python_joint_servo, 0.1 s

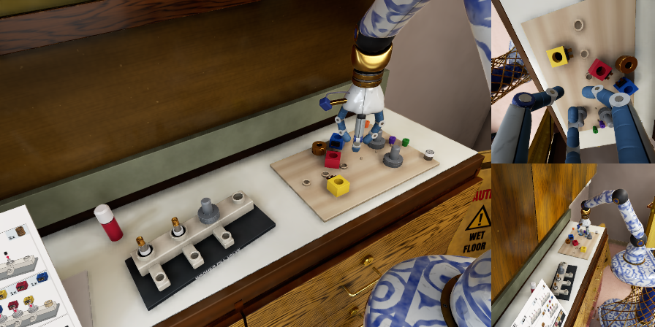R joints 5 25 -42 109 21 54 14, 391 -264 128, 0 1 -100, 33 -94 -1, 33, tips 0 -25 147, 21 12 146, -21 12 146. Torso joints 586. Base. Camera 198 358 562, 53 -58 -62, -78 -61 -9
arm.servo_j([0.083, 0.437, -0.734, 1.896, 0.362, 0.949, 0.243])
arm.gripper.move(0.033)
arm.move_thumb(0.000, -0.025, 0.147)
arm.move_index(0.021, 0.012, 0.146)
arm.move_middle(-0.021, 0.012, 0.146)
torso.move(0.586)
base.move(0.000, 0.000, 0.000)

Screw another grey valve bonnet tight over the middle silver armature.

arm.servo_j([0.234, 0.465, -0.703, 1.862, 0.359, 0.949, 0.006])
arm.gripper.move(0.034)
arm.move_index(0.022, 0.012, 0.147)
arm.move_middle(-0.022, 0.013, 0.147)
